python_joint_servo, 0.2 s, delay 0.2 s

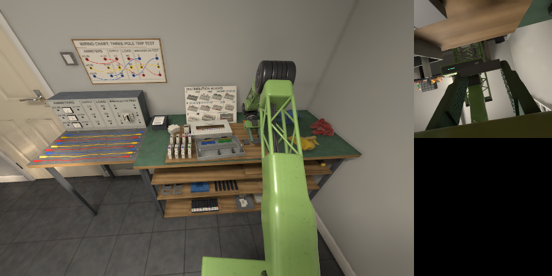R joints 2 54 84 -11 102 -8, 782 -75 84, -85 -14 -50, 16 -99 0, 51. Torso joints 581. Base. Head 3 38. Camera 25 200 694, 78 4 -62, 6 -100 0
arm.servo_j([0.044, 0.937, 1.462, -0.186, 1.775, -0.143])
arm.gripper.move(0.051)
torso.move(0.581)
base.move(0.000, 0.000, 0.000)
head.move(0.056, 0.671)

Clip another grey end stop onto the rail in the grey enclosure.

arm.servo_j([0.044, 0.895, 1.448, -0.188, 1.834, -0.153])
arm.gripper.move(0.036)
